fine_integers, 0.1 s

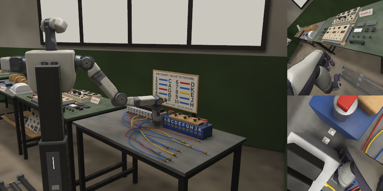R 258 -720 34, 70 37 -62, -49 -39 -78, 0, tips 17 37 103, 18 59 109, 7 45 63, -11 43 56, -22 42 51. L 503 253 317, 0 0 -100, -100 0 0, 15, tips 17 -25 106, 17 -68 107, 6 -44 74, -10 -40 66, -21 -39 60. Base. Camera -1789 -329 728, 96 -15 -22, -15 -99 0
25811,-72000,3386,-20504,10757,-6359,0,1748,3693,10323,1841,5869,10914,651,4457,6327,-1054,4276,5603,-2196,4161,5076,50279,25283,31656,22210,-22206,-17,1549,1701,-2543,10627,1722,-6834,10745,648,-4350,7447,-997,-3976,6620,-2095,-3873,5955,0,0,0

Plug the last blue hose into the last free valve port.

25500,-71791,3369,-20479,10758,-6339,0,2077,5798,8996,2422,3366,8861,652,4459,6320,-987,4223,5579,-2153,4161,5069,50173,25350,31688,22209,-22209,10,1610,1641,-2463,10632,1698,-6870,10699,649,-4353,7455,-1004,-3968,6615,-2061,-3877,5961,-1,3,0
